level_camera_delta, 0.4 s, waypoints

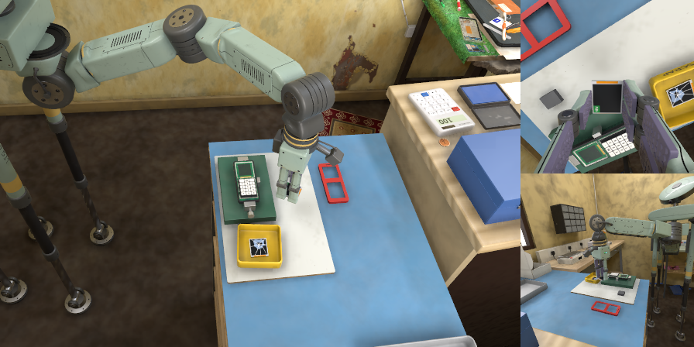R 121 768 592, 1 100 -1, -37 0 -93, 35. Camera 853, 6 78 63, 100 -7 0

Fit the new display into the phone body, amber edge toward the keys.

R450500540501567502496
